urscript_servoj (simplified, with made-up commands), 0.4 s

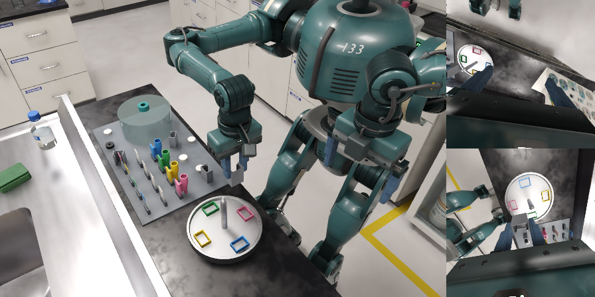R joints 91 12 -83 92 -89 98 -2, 428 16 226, -1 -1 -100, 99 -14 -1, 33. L joints -22 126 40 125 125 -82 52, 335 250 324, 0 0 -100, 0 100 0, 110. Torso joints 466. Base. Camera 788 439 797, -45 -58 -67, -77 63 -3
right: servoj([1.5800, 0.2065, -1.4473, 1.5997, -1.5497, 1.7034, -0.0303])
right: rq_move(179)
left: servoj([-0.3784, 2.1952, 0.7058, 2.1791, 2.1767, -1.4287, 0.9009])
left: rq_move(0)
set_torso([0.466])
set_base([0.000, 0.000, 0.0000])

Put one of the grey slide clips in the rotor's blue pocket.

right: servoj([1.5800, 0.2108, -1.4461, 1.6061, -1.5498, 1.7023, -0.0281])
right: rq_move(255)
left: servoj([-0.3772, 2.1982, 0.7076, 2.1813, 2.1784, -1.4283, 0.9045])
set_base([0.039, 0.034, 0.0590])
